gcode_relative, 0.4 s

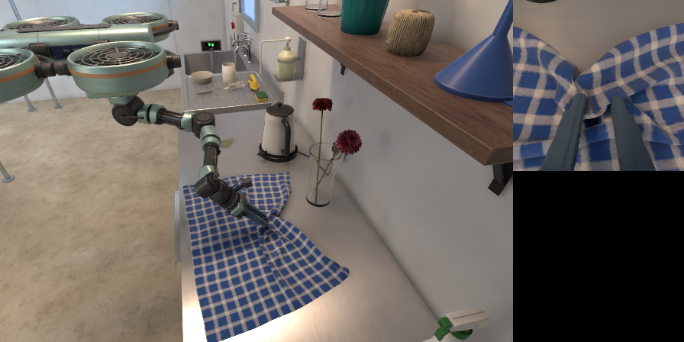R 483 -441 36, 71 -6 -71, -9 -100 0, 27. Camera 310 -1120 784, 17 77 -61, 98 -22 -1

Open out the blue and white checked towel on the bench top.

G91 G1 X2.0 Y5.4 Z30.6 A0.9 B3.1 C-3.7 S26.7
